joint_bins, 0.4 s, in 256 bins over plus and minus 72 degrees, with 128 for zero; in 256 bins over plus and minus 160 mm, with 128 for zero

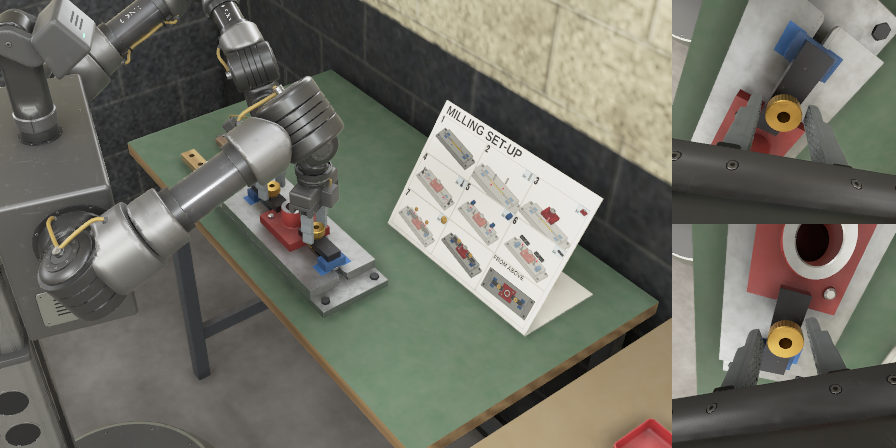R joints 116 -4 -122 95 -55 24 55, 495 -6 91, -1 0 -100, 73 68 -1, 44. L joints 118 18 -122 119 -58 13 -50, 456 153 92, 0 0 -100, 83 56 0, 44. Torso joints 695. Base. Camera 108 -1228 1163, 26 73 -64, 94 -34 -1

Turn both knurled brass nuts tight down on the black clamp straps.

133 124 119 130 140 131 47 103 125 129 132 128 124 128 214 103 129 128 128 128
